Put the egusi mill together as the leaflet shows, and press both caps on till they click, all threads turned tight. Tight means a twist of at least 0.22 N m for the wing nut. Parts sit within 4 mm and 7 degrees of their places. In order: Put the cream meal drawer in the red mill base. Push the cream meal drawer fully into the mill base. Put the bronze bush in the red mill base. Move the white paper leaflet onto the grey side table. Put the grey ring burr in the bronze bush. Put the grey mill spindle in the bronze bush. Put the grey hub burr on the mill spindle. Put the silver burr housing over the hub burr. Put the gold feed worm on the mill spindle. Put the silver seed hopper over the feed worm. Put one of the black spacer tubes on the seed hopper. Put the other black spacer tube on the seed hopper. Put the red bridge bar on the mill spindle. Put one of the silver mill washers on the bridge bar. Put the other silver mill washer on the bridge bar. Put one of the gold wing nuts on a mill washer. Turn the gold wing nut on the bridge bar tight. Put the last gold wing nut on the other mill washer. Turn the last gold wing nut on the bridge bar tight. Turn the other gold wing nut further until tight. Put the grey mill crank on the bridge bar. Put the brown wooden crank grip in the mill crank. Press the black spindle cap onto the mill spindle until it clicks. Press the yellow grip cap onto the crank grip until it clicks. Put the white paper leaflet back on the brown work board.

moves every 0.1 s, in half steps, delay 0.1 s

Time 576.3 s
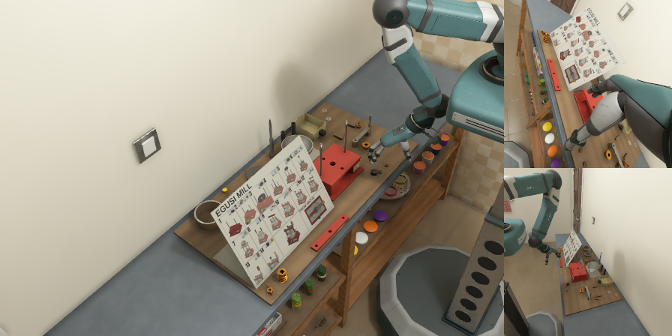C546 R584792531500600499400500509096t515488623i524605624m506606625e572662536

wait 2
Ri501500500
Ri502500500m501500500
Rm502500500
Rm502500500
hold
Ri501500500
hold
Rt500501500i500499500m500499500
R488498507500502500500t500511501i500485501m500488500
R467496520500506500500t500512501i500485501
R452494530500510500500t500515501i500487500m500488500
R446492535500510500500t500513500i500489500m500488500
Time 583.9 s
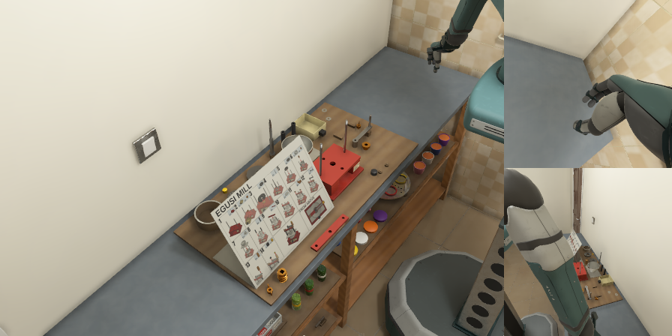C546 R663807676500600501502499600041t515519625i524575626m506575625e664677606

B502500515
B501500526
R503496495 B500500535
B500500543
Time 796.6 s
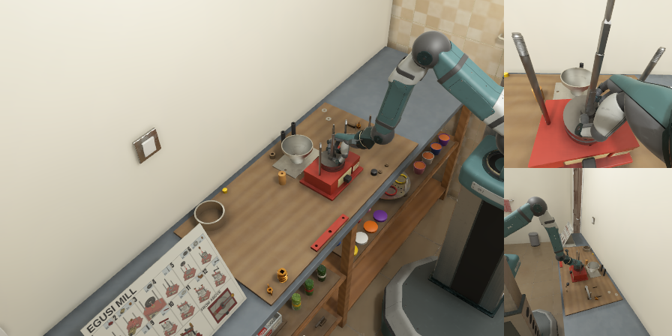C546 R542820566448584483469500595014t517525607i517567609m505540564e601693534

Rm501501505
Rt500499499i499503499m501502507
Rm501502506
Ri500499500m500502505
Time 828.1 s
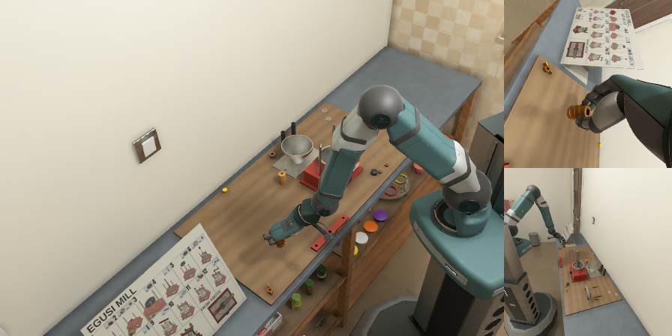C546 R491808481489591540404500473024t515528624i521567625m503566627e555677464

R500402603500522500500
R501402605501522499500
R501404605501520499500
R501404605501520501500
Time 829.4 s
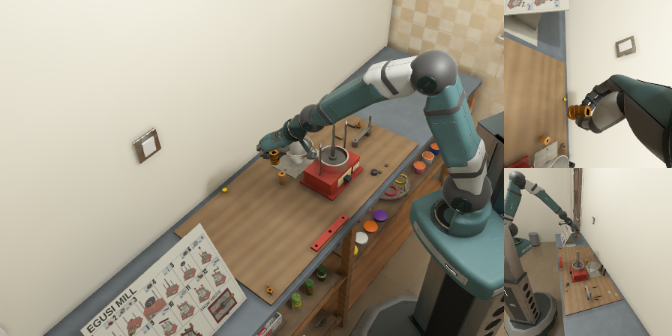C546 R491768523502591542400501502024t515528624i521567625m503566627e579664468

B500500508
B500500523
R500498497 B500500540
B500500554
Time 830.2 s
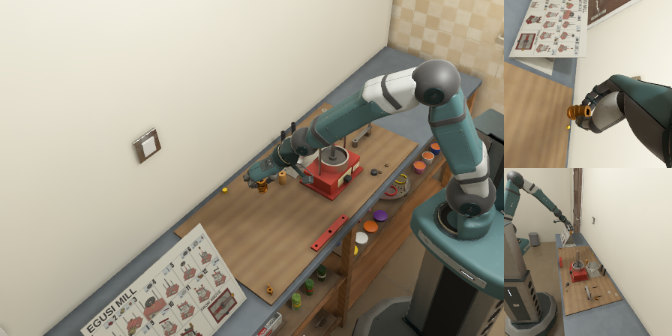C546 R479768487491591541403501476024t515528624i521567625m503566627e578664457

B500500562
B500500552
B500500539
B500500523
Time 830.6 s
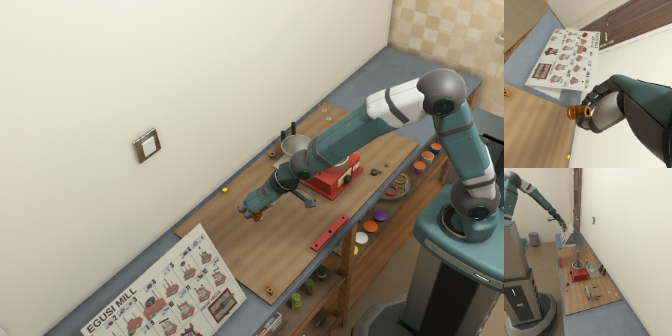C546 R476768462484591539408501460024t515528624i521567625m503566627e578664450

R500500500 B499500508
R499500503 B494500500
B486500499
B477500499
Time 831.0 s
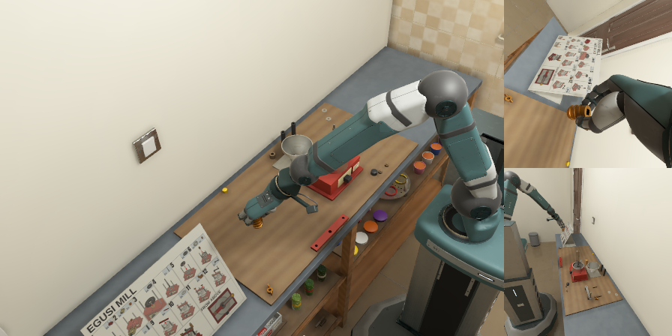C546 R477769463484591539408501460024t515528624i521567625m503566627e580664451

B468500500
B460500500
B453500500
B447500500
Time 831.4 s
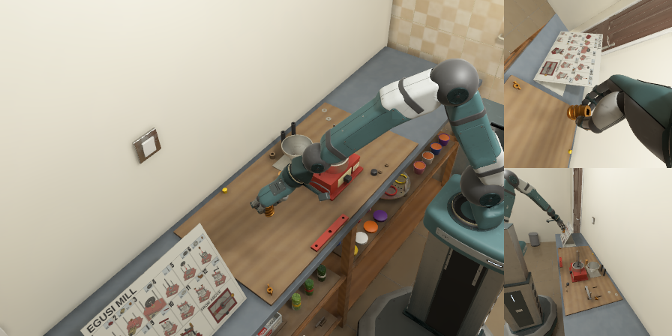C546 R488769475484591539408501460024t515528624i521567625m503566627e591664463

B441500500
B436500500
B433500500
B430500500
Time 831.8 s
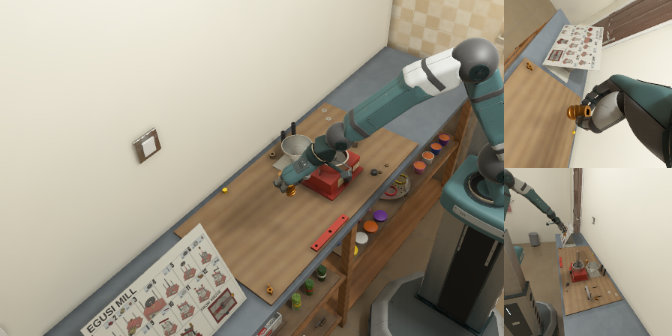C546 R506769495484591539408501460024t515528624i521567625m503566627e609664482

B428500500
B427500500
B428500500
B429500500
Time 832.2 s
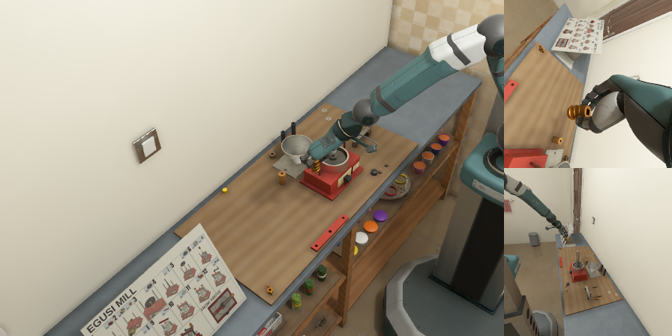C546 R527769518484591539408501460024t515528624i521567625m503566627e629664505

B432500500
B435500500
B440500500
B444500500
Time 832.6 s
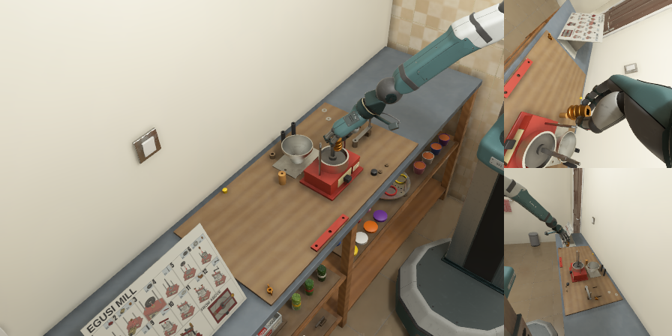C546 R548768540484591539408501460024t515528624i521567625m503566627e648664525

B451500500
B458500499
B466500499
B474500500
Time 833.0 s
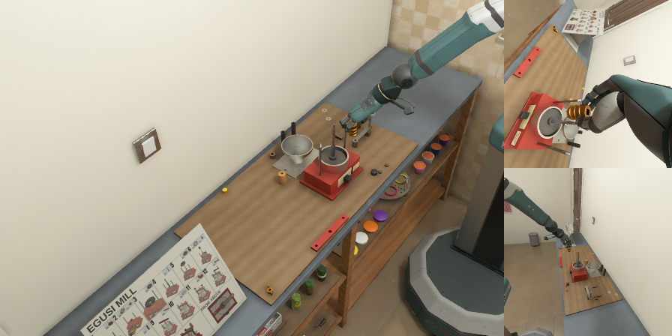C546 R559768552484591539408501460024t515528624i521567625m503566627e661664539

B482500500
B491500500
hold
hold
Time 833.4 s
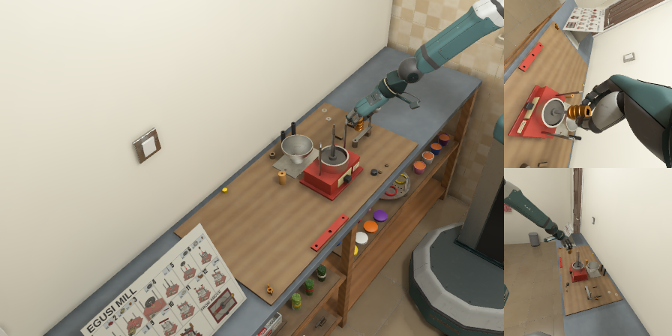C546 R562768555484591539408501460024t515528624i521567625m503566627e664664542

R489482504
R477464514500502500500
R450470528500504500500
R428488538500506500500
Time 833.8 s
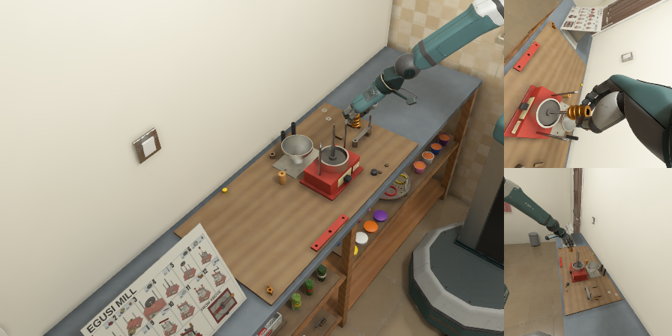C546 R554764559485591539408501462024t515528624i521567625m503566627e662665543

R425502539500506500500
R437508533500506500500
R464516519
R486524507
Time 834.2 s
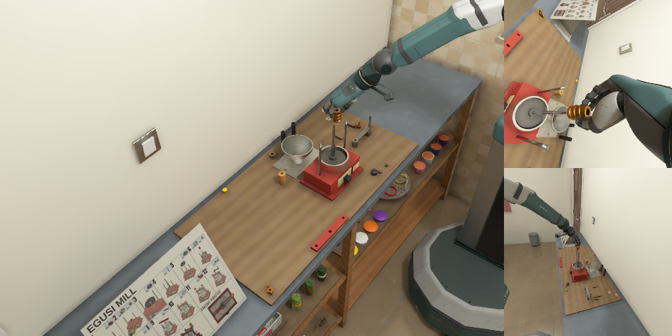C546 R544766564487591539406501465024t515528624i521567625m503566627e652671546

R496518501501500502500
hold
hold
hold
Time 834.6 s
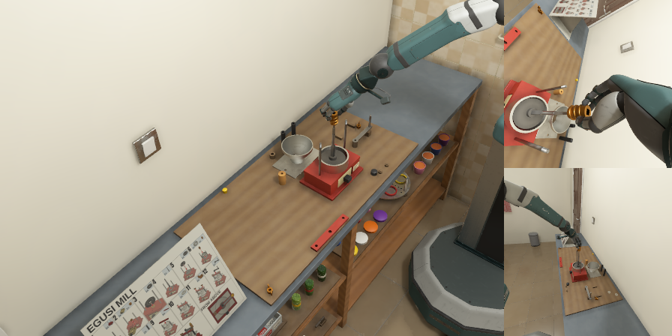C546 R543768565486591539406501465024t515528624i521567625m503566627e650672546

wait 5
R503498501
hold
hold
hold
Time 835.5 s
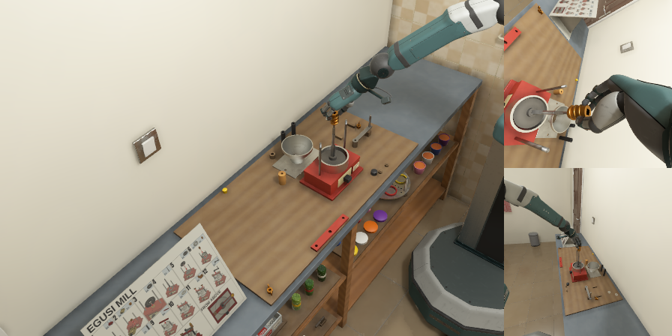C546 R543768565486591539406501465024t515528624i521567625m503566627e651672546

R503506501501500502500
R505516502502500506500
R504534501
R502548499
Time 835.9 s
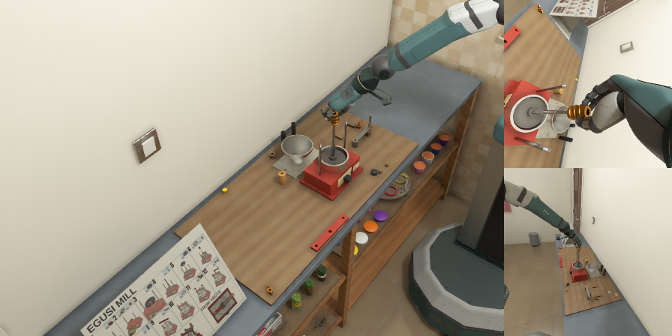C546 R544770565484590540406499465024t515528624i521567625m503566627e650673546

R498556501
R500558500
R502558499
R502556499
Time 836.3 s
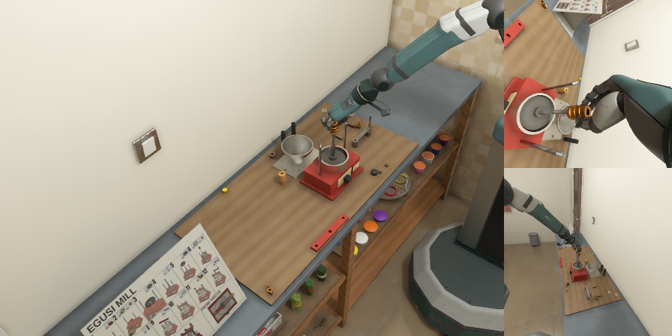C546 R544782565484590540406499465024t515528624i521567625m503566627e644677547

R500548500
R500538500
R500520500
hold
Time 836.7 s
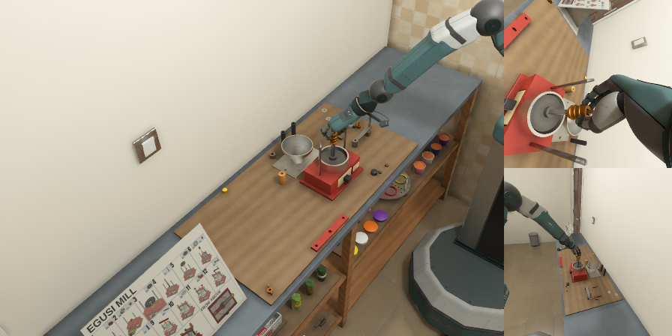C546 R544792565484590540406499465024t515528624i521567625m503566627e640681548

hold
hold
R502500499
R502504499
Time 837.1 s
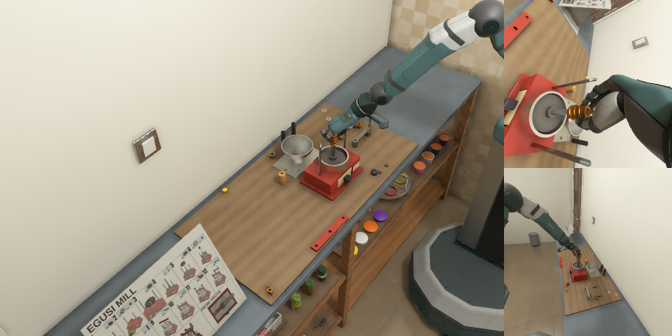C546 R544793565484590540406499465024t515528624i521567625m503566627e640681548

R500508500498502501500
R500508500
R500508500
R500508500
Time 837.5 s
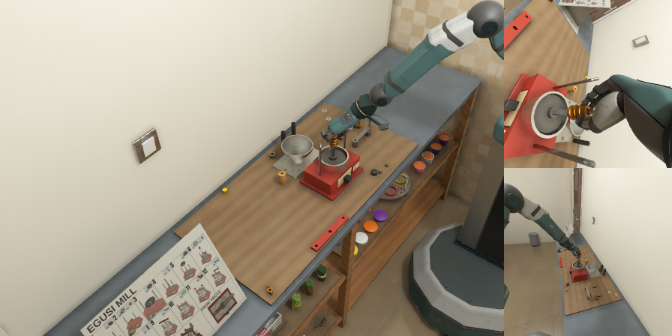C546 R544794565484591539406498466024t515528624i521567625m503566627e639682548

R500508500
R502508499
R502506499
hold
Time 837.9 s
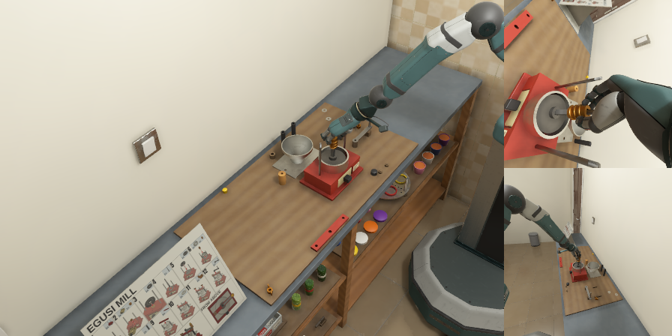C546 R544796565484590539406498466024t515528624i521567625m503566627e638683548

hold
hold
R500514500
R500532500
R498540501
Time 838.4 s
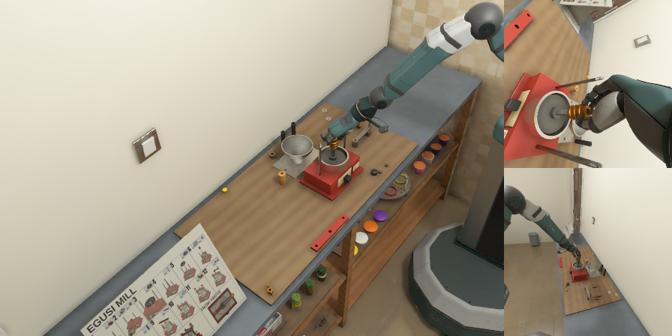C546 R544798565484590539406498466024t515528624i521567626m503566627e636685548

R498538501
R500530500
R500522500
R500512500
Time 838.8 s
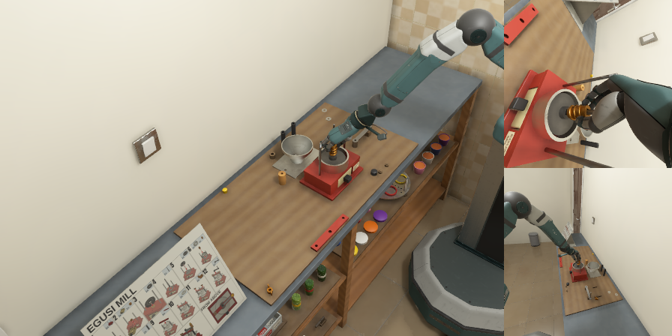C546 R544806565484591539406498466024t515528624i521567625m503566627e633689549

hold
hold
R500500500t501511497i500493498m500497499
Rt500504500i500498500m500499500
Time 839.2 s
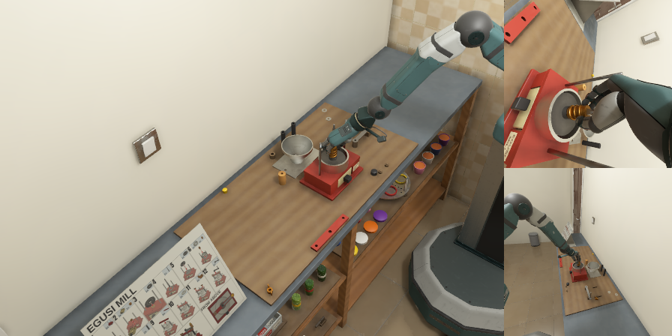C546 R544807565484590539406498466024t515528624i521567625m503566627e632689549

Rt500499500i500501500m500501500
Rt500497500i500503500m500503500
Rt500495500i500505500m500505500
Rt500492500i500508500m501510499
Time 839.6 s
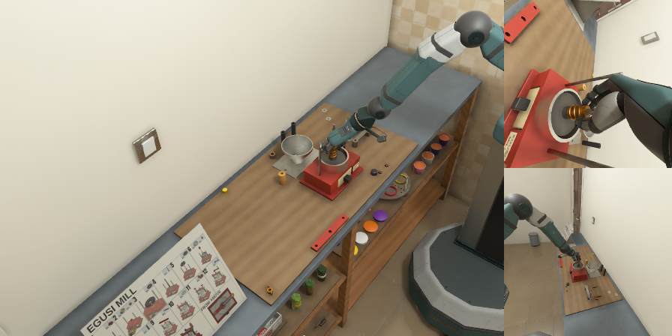C546 R544807565484590539406498466030t515524624i522570626m503569627e632689549

Rt500494500i500504500m501507498
Rt500497500m501503498
hold
hold
Rm500499500
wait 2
R500482500t500489500i500511500m500512500
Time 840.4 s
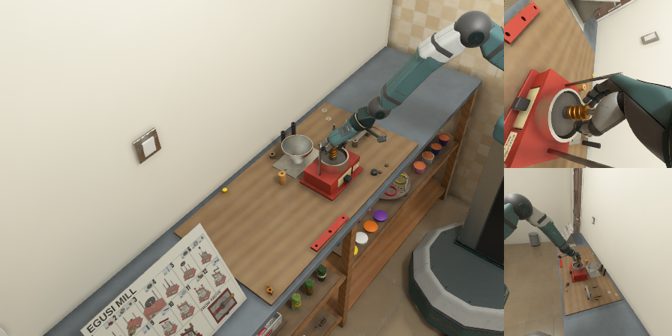C546 R544807565484590539406498466040t515519624i522575626m504574625e632689549

R500466500t500477500i500523500m500523500
R502458499t501470498i499528498m500529500
R502458499t501468493i499532491m500535491
R500458500t500472489i500527487m500524490
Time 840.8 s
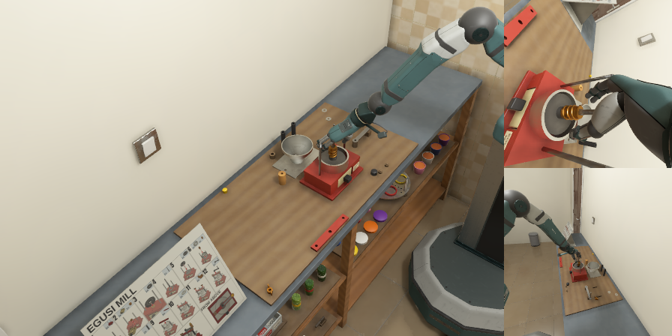C546 R544800565484590539406498466090t515494624i521600625m504600626e636685548

R500456500t500480490i500519489m500515492
R502452499t497490493m500509494
R503444497t500496497i501506497
R518438490499500498500i500502499
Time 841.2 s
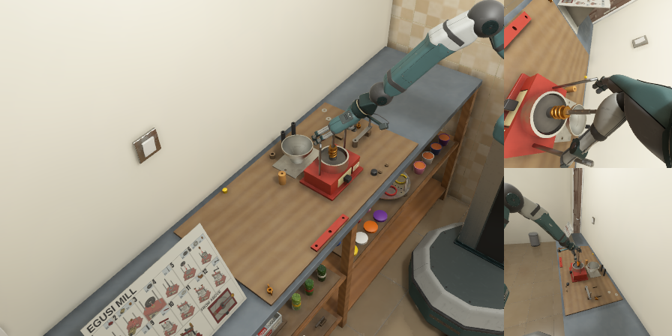C546 R544790565484590539406498466096t514471613i521623613m504622615e642679548

R536438481497502497500
R563456467492504494500i500499500
R578480458489504493500
R568502464492504494500
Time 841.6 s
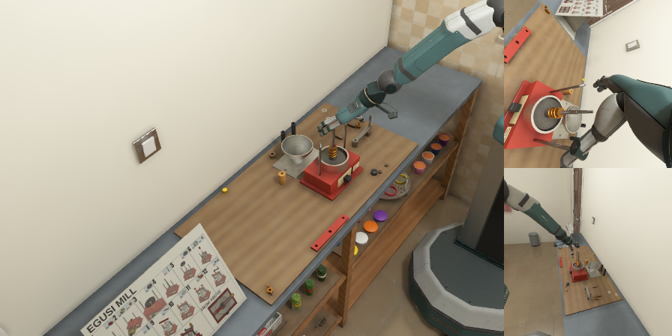C546 R554780560487592536406499467096t515470613i521623613m504624614e653670544

R545514476494502496500
R519512489497502497500
R505506496
hold
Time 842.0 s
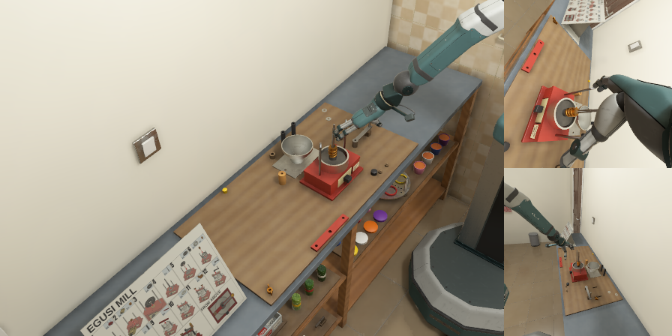C546 R562782555489594533405500469096t515470613i521623613m504624614e656669543

hold
hold
B503500500
B510500500
B518500500
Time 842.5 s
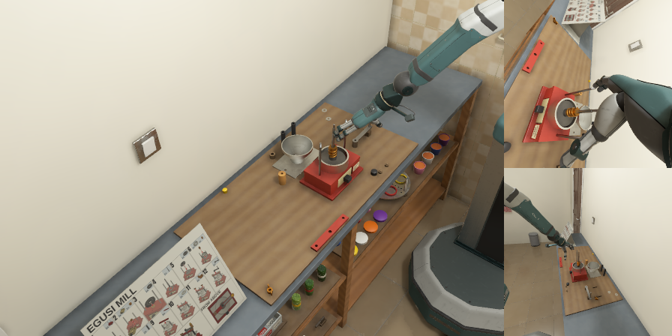C546 R562782555489594533405500469096t515470613i521623613m504624614e655669542

B526500500
B534500500
B541500499
B546500499
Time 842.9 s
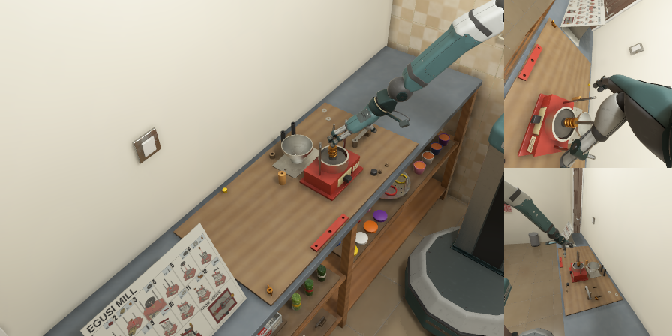C546 R553782546489594533405500469096t515470613i521623613m504624614e645669532

B552500500
R500500500 B557500500
B562500500
B566500499
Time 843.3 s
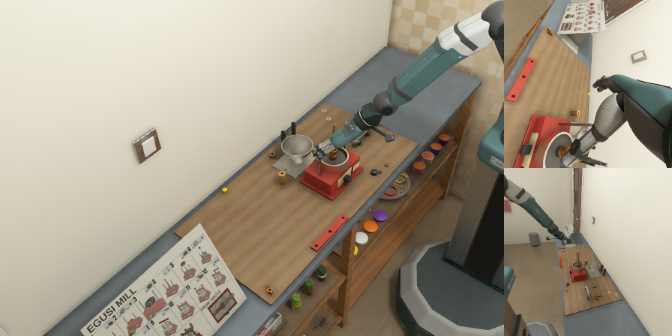C546 R538782529489594533405500469096t515470613i521623613m504624614e629669515

B570500499
B572500499
B574500500
B573500500
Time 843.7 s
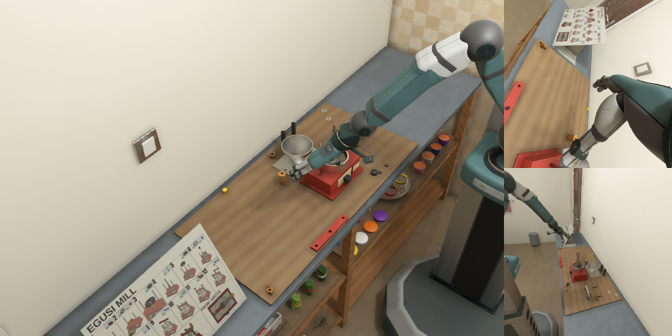C546 R517782508489594533405500469096t515470613i521623613m504624614e609669493

B573500500
B573500499
B572500499
B568500499
